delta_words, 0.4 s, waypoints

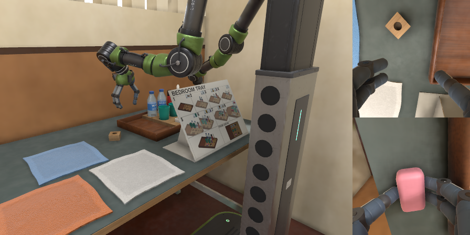R 146 424 1549, -11 99 -1, -72 -8 -69, 31, tips 0 -24 145, 12 24 147, -12 25 147. L -228 265 1027, 0 100 0, 70 0 72, 66, tips 0 42 145, 12 -41 146, -12 -41 146. Base. Camera 448, 0 31 95, 100 0 0

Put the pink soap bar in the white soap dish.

R right 5 up 52 near 10 close 15t500512496i500489497m500490497 L right 0 open 1t500500500i500500500m500500500
